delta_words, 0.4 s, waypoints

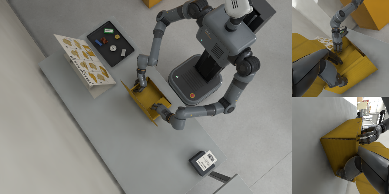R -70 1480 402, -62 68 -39, 59 8 -81, 3, tips 13 35 123, 24 54 123, 6 54 123, -13 54 120. L 91 1434 235, -25 97 6, 63 21 -75, 53, tips 17 -18 124, 27 -80 126, 6 -96 131, -16 -90 125. Base. Camera 1511, 0 97 22, 100 0 0

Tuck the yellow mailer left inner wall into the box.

R left 1 down 8 away 1 tipnear 1 ccw 1 tipleft 1 close 3t507536482i499482491m500492496r500496498 L left 5 down 8 near 1 tipnear 9 ccw 1 tipleft 1 close 6t500497500i499503500m500503500r501503500 B500500500
